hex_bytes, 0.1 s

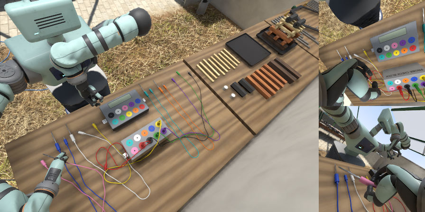R -289 664 77, -10 91 40, 23 -37 90, 2, tips 15 29 90, 16 50 91, 6 38 53. L -159 546 279, 77 40 -50, 47 -88 2, 10, tips 14 -23 91, 15 -56 92, 5 -36 62. Base. Camera 1584, 12 88 46, 99 -14 0

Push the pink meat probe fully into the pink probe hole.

6F58E67977936917D6FE4800800800800800800800800800800800800800800800DFB800800800800800800800800800800800800
